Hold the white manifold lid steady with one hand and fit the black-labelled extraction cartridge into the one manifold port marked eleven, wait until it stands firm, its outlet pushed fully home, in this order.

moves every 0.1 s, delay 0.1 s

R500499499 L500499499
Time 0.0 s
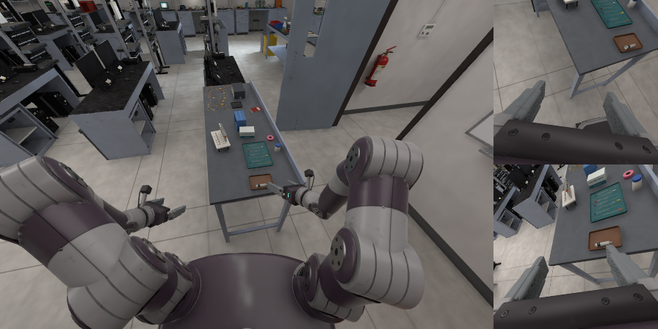C548 R537650356453551572588533534094e561553299 L427655332523572565594500467094e432548279

B500501499
B501505496
B502511492
B504517488
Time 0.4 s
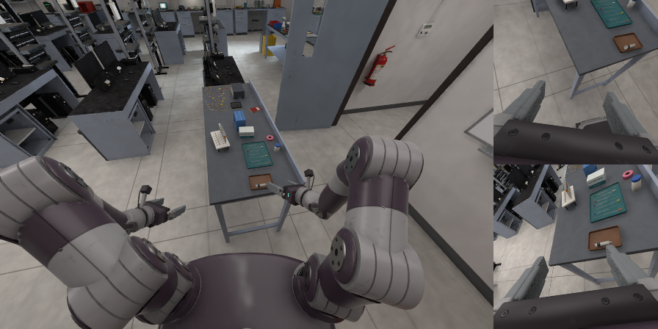C548 R537650356453551572588534534094e560553300 L427654332523572565594500467094e431547279

B505522485
B506527481
B507532477
B509537473
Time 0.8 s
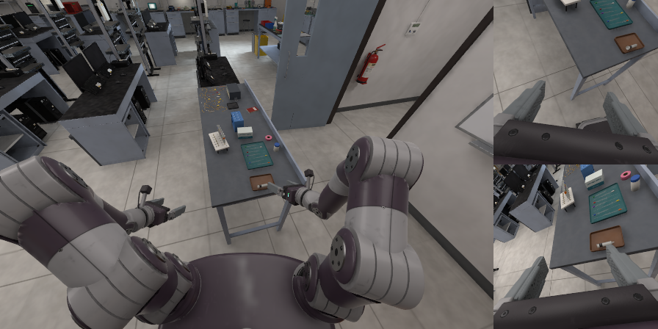C548 R537650356453551572588534534094e562553300 L427654332523572565594500467094e433547279

B510542470
B511546467
B512550464
B513554462
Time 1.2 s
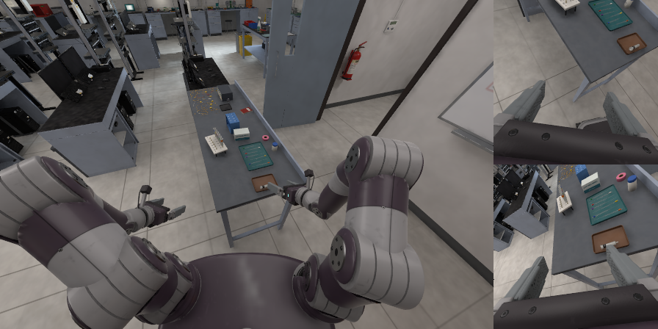C548 R537650356453551572588534534094e562553300 L427654332523572565594500467094e434547278

B514558459
B514561457
B515564454
B516566452
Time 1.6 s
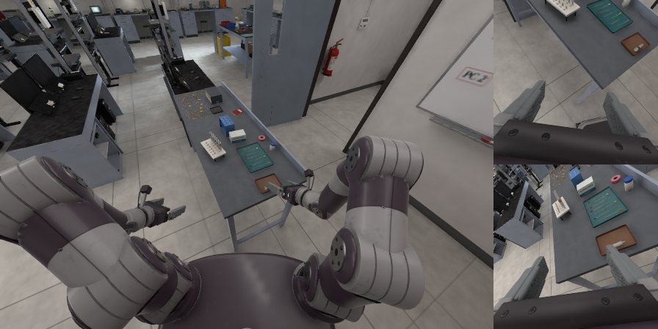C548 R537650356453551572588534534094e563553300 L427654332523572565594500467094e434547278

B517568451
L500500501 B518570450
B518571449
R500500501 B518572448
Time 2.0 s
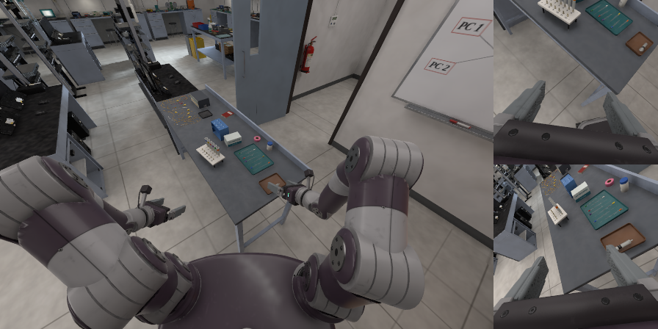C548 R537650356453551572588533534094e564553300 L427654332523572565594500467094e435547278

B519572448
B519572448
B518572448
B518572449
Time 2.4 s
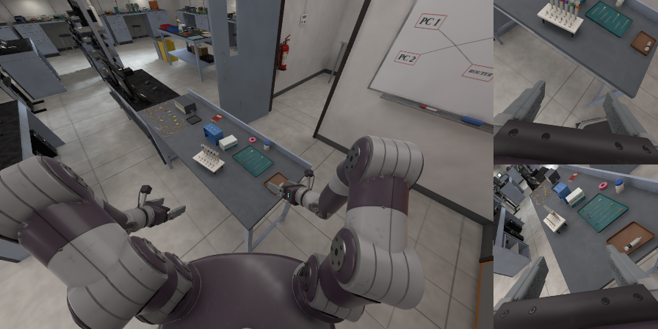C548 R538650356453551572588533534094e564553300 L427654332523572565594500467094e435547278

B518571450
B517569451
B516566452
B516564453
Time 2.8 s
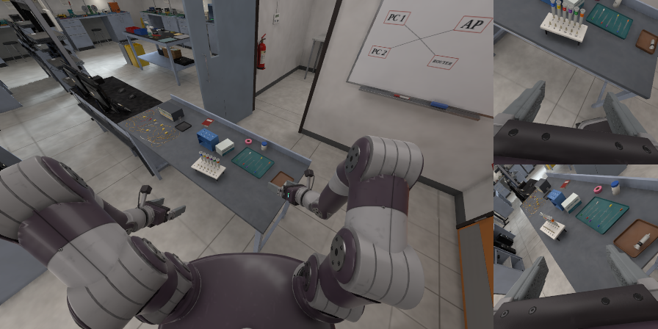C548 R538650356453551572588533534094e564553300 L427655332523572565594500467094e436547278

B516561456
B514558459
B513555461
B512551463
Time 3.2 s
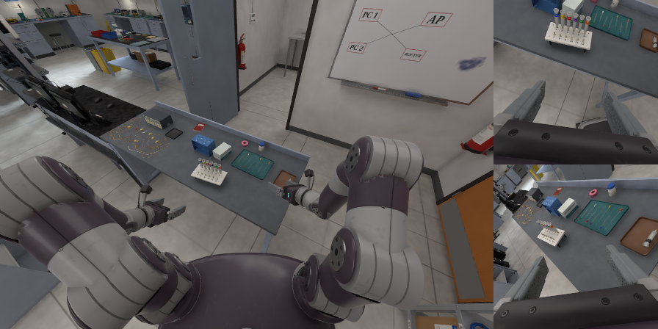C548 R538650356453551572588533534094e564553300 L427655332523573565594500467094e435547278

B511547466
B510543469
B509538473
B508533477
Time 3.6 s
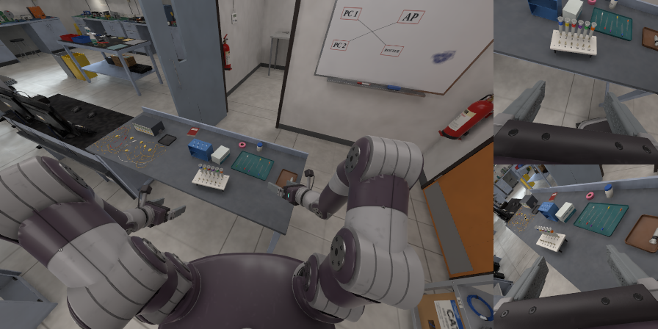C548 R538650356453551572588533534094e563553300 L428655332523572565594499467094e434547278

B506528480
B505523483
B504518487
B503512491
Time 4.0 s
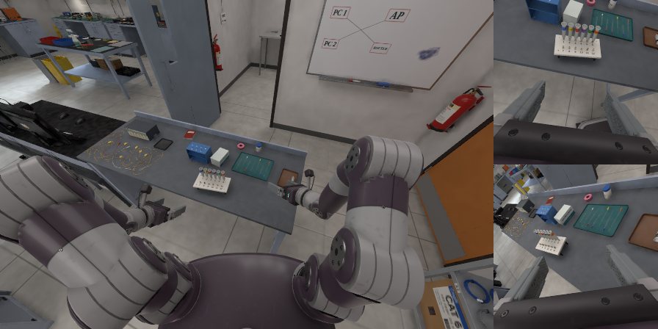C548 R538650356453551572588533534094e563553299 L428655332523572565594499467094e433547279

B501507495
hold
hold
hold
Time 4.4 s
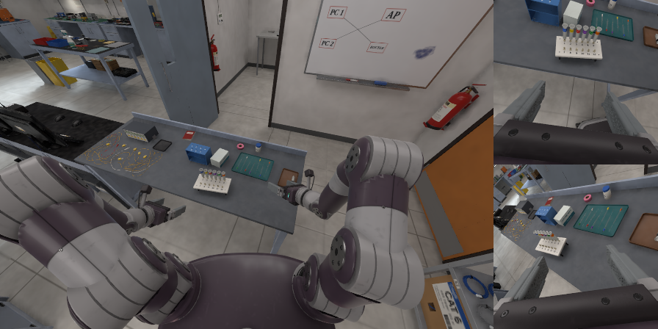C548 R538650356453551572588533534094e561553299 L428655332523573565594500467094e432547279

hold
hold
R504502506499501497495 L500501507499502500484
R510505514498502493489 L500503515498503500469
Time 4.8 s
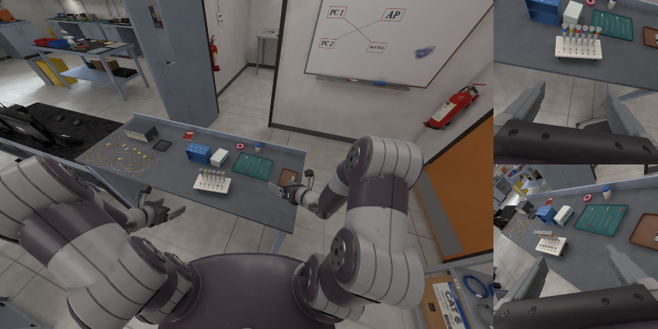C548 R538650356453551572588533534094e561553299 L427655332523573565594500467094e432548280

R517510523497504490500 L500506524497504500500
R522515530495506489495 L500509530496505501484
R526519534494508488500 L500512535495505501500
R528522536493509488495 L499513537495504501485
